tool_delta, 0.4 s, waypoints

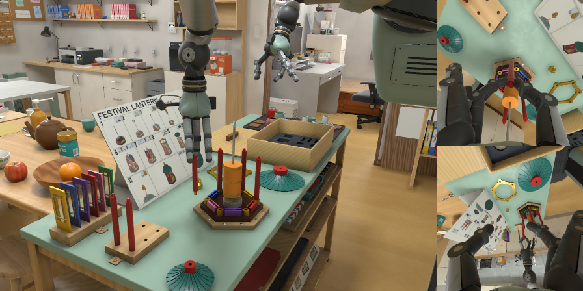R 171 183 1250, -32 87 -38, 75 -1 -66, 59, tips 0 -39 145, 23 102 130, 0 37 146, -23 102 129. L -57 311 860, 0 100 -6, -19 6 98, 7, tips 0 14 144, 23 -87 141, 0 -11 146, -23 -78 145. Base. Camera 1310, 0 33 94, 100 -1 0

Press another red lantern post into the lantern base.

R500500500t500500500i500500500m500500500r500500501 L463522509500501522493t500474486i500500500m500538474r500501501 B500500500
